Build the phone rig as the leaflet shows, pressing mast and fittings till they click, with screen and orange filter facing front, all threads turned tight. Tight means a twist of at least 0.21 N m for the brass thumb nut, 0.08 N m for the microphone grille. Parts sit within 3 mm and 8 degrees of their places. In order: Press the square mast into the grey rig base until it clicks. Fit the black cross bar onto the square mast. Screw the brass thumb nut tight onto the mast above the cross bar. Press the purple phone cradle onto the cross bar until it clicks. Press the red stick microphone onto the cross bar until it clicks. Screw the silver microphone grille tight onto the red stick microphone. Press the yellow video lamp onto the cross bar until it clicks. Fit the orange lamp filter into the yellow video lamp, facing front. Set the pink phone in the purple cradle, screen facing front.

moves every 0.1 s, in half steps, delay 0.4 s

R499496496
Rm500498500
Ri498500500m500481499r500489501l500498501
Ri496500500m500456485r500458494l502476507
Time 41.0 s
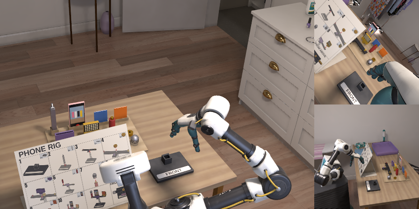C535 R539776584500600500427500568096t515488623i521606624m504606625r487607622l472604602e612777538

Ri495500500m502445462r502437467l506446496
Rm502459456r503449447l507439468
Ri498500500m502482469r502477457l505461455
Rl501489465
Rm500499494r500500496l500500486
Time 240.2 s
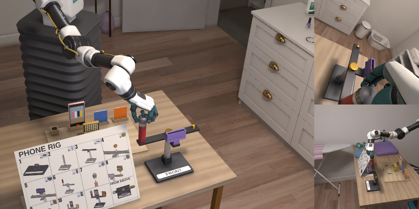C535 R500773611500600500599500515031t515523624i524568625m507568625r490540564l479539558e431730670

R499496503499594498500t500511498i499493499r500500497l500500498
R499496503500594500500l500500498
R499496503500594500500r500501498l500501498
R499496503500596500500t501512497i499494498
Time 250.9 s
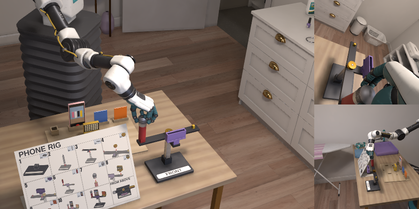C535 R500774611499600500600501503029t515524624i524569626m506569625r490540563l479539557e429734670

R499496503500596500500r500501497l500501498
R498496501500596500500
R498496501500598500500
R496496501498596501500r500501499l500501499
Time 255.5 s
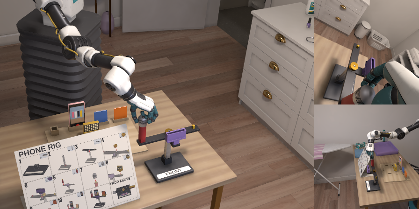C535 R500774611500600500599500516031t515523624i524569625m506569625r490540565l479539559e431731670

R499494503500586500500t501510498i499494499m499494499r500500497l500500498
R499494503499594498500t501512498i499493499l500500498
R499496503499594498500m500494498r499501497l500501498
R499496503500596500500l500501498
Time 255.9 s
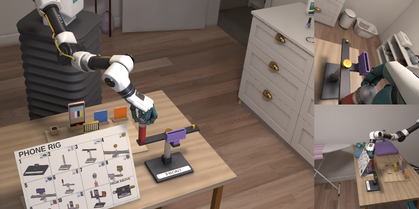C535 R500774611500600500599500485030t515524624i524569625m507569625r491540561l479539555e425739671

R498496501500596500500t501512497
R498496501500596500500
R498496501501594502500r500501499l500501499
R498496501499594503500
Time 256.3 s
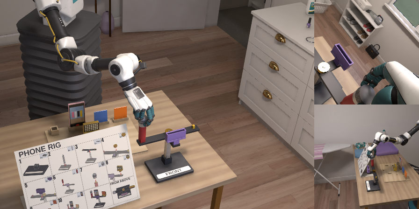C535 R500774611501600500568500427029t515524624i524569626m506568625r490540558l479540553e424750678

R496494501499588503500
R497494503499572503500i499495499r500502499
R496494501501558502500
R496494501500542500500
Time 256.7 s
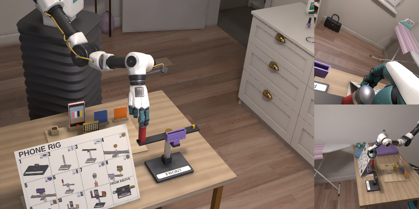C535 R500774611501600500506500400030t515523624i524568625m507568625r490541557l478541551e437748687

R497494503500522500500
hold
Rt503514497m500496499l500501500
hold
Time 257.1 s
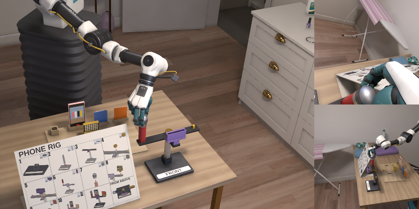C535 R500774611500600500457500410030t514523624i524568625m507568625r490543556l478541551e450733689

R494494502500496500500t502508498i499497499m500498499
R496494501500492500500t500501500i500499500m500499500l500499500
R496496501500480500500t500498500i500502500m500502500
R497494503500460500500t500497500i500504500m500504500
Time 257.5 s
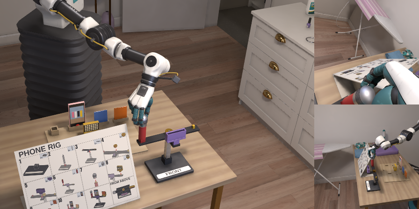C535 R500774611500600500452500412030t514523624i524568625m507568625r490543556l478542551e453727689

R495496504500444500500t500496500i500508500m500506500r500499502l501500501
R497496503500426500500t500496500i500506500m500505500r500498504l501499504
R499498503500412500500t501498500r500497505l501499503
R500498504500400500500t501500500r500499506l501498505
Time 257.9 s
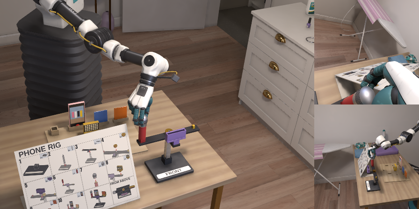C535 R500774611500600499461499408033t514520624i524568625m507569625r490543556l478541551e451731689

R500496504500394500500t501501500m500501500l500500503
R500496504502392499500r500500504l500500503
R500496504502394499500l500500502
R500496504502398499500r500500502l501499503
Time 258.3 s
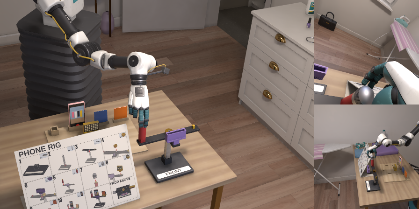C535 R500774611500600499517499402043t514517624i524575625m507575625r490541560l478540554e439747687

R500496504502402499500r500500501l500500501
R500494504501410497500r500500501l500500501
R500494504501422497500
R497494503502434499500
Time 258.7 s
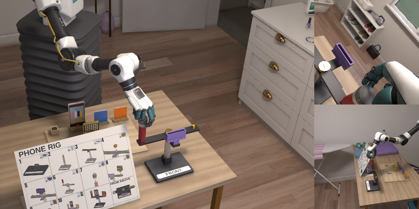C535 R500774611499600499582500442043t515518624i524575625m507575625r490540565l478539558e425749678

R498494505502452499500
hold
R496496506500494500500
hold
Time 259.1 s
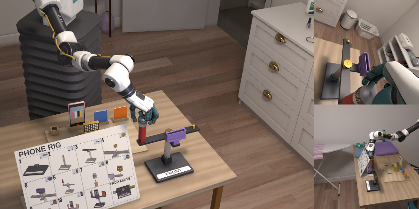C535 R500774611500600499600500500042t515518624i524575625m507575625r490541566l478539559e426739671

hold
Rt500505500i500495500m500496500
hold
Rt500505500i500495500m500496500
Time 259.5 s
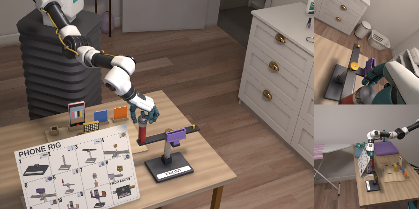C535 R500774611500600500599500516042t515518624i524575625m507575625r490541566l478539559e431730670

Rt500504500i500495500m500496500
Rt500504500i500494500m500496500
Rt500499500i500499500m500495500
Rt500505499i499497499m500499499
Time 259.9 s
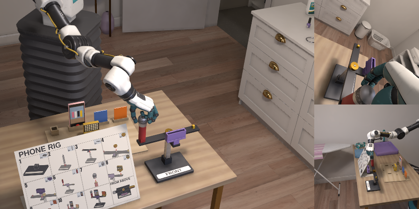C535 R500774611500600500599500516035t515522624i524571625m507572625r490541566l478539559e431730670

Rt501513497i499494498m500496498r500500498l501500498
Rt502521494i499490497m499493497r500500497
Rt502521494i499490497m499492497l501500497
R498494505500514500500i498489497m499491497r500500497
R499494503500536500500t502519495r500500497l501500498
R497494503497556499500r500500497l500500498
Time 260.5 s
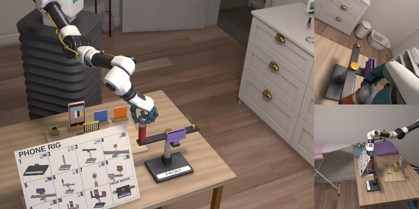C535 R500774611500600500599500516030t515524624i524568625m507569625r490541565l479539558e431730670

R497494503497572499500r500500497l500500498
R499496503500582500500
R501496502502592499500r500501497l500501498
R499496503500602500500
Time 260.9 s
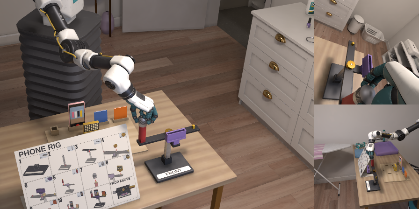C535 R500774611500600500600500499029t515525624i524568625m506569625r490540561l479539556e428735671

R498496501498606501500
R498494501498608501500t501519495r499501498l500501498
R498494501500608500500
R498494501500608500500
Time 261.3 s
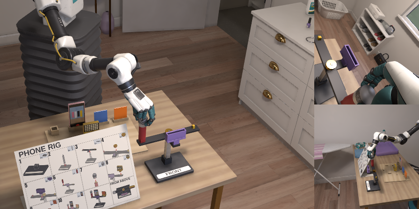C535 R500774611500600501580500441029t515525624i524569625m505568625r490541558l479540553e423748676

R496494501499590503500
R494494502499564503500
R494494502498536501500
Rt508521495i498491498m500492498r500501500l500501500
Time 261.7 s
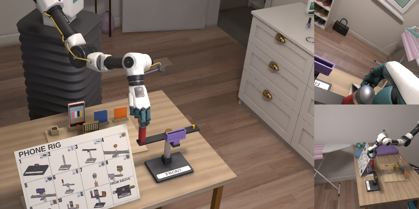C535 R500774611501600501515500401029t514524624i524568625m506568624r490542556l478541551e435749686

hold
R494494502501502502500
hold
Rt509521494
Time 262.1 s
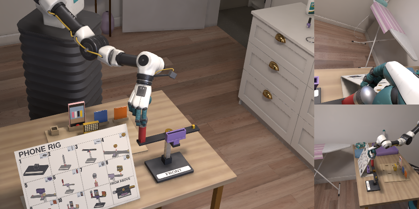C535 R500774611501600499476500403028t510524624i524567625m506568625r490542556l478541551e446740689

hold
Rt504510498i499496499m500497499
Rt499500500i500501500m500501500
Rt500498500i500502500m500503500
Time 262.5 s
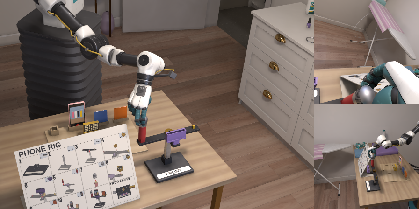C535 R500774611500600499475499403028t511524624i524567625m506568625r490543556l478542551e446739689

Rt500496500i500504500m500505500
Rt502493500i500509500m500508500r500499502l500499502
Rt503493500r500499504l500499503
Rt503497500m500504500r500497505l501498505
Rr500499506l501499503
Ri499500500l501498503
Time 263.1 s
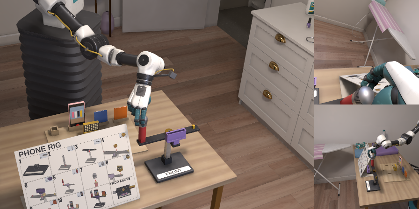C535 R500774611500600500475500403036t511520624i524570625m506571625r490543556l478542551e446739689

Rt501501500r500501503l501499503
Rr500500502
Rr500500502
Rl500500501
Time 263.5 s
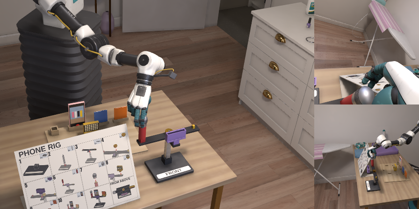C535 R500774611500600500475500403047t514515624i524577626m506577625r490540562l478540556e446739689

Rl500500501
Rt500501500i500499500m500499500
R497486503500494500500t500503500
R497472503500486500500t501509499i500496499m500496499r500500499l500500499
R499454503499478498500t500503500i500498500m500499500r500499500l501500500
R499440503499470498500t500509498i500495499m500496499r500500498l500500499
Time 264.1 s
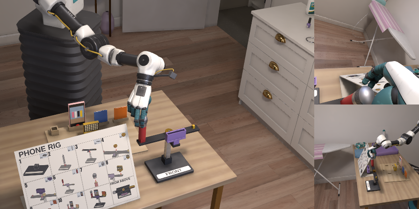C535 R500774611500600500475500403046t515516624i523577625m506577625r490540566l479539559e446739689

R497432503500464500500t501515497i499492499m500492499r500500497l501500497
R496428501500462500500t501518496i499490498m500491498
R499428503500462500500t500495501i500502501m500502501r500500502l500500502
R497428503500462500500t499487503m500505502r500500502l500500502
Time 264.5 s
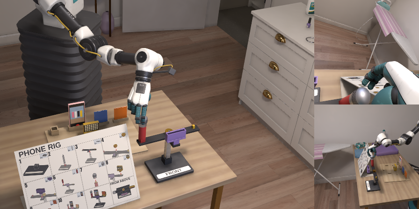C535 R500769611500600500484500401038t516521624i523574625m506574624r490540565l479539559e445740688

R485444516500462500500i501506501r500500502
R467466532500464500500r500500501l500500501
R451506546500472500500
R440538557500484500500
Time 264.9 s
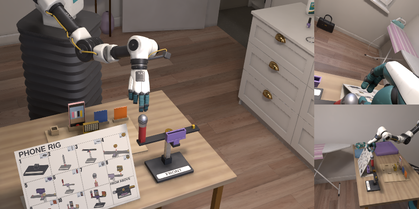C535 R499755611500600500511500401017t516535621i523566624m506567623r490540563l479539557e442740685

R435560561502494499500
R437568560
R439570559
R441572558
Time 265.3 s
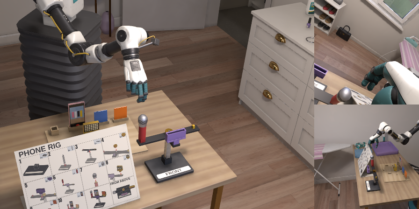C535 R494749616500600499535499406036t515521624i524572625m506572625r490540566l479539559e433746681

R439574559
R438570557
R439570559
R439570559
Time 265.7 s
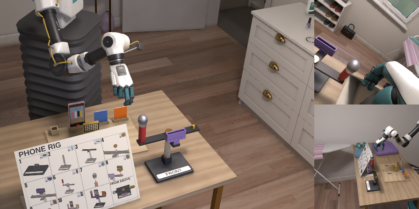C535 R481763628501600499538499407036t515521625i524572625m506572625r490540566l478539559e412760682

R439572559
R440572557
R443570558
R441570558
